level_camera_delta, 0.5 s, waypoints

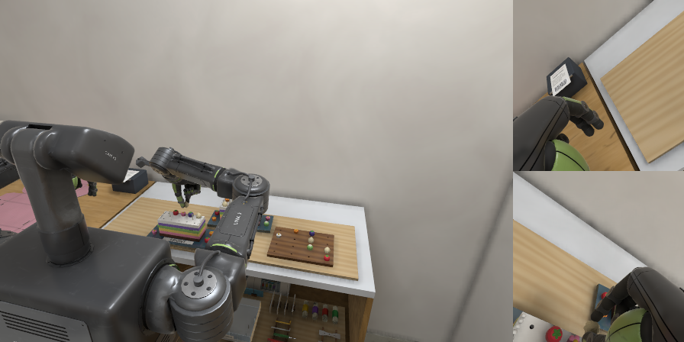R -241 545 933, 0 100 0, 35 0 94, 4, tips 15 33 125, 16 61 126, 6 44 70, -10 40 63, -22 39 57. L -580 524 915, 0 100 0, -26 0 -97, 69, tips 15 -5 124, 23 -89 125, 6 -88 125, -10 -40 66, -22 -39 60. Base. Camera 1536, 0 42 91, 100 -1 0

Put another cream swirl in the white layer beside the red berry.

R437516503500500500496t501506499i501495499m500500500r500500500l500500500 L500500500500500500501t500500500i500500500m500500500r500500499l500500500 B500500500
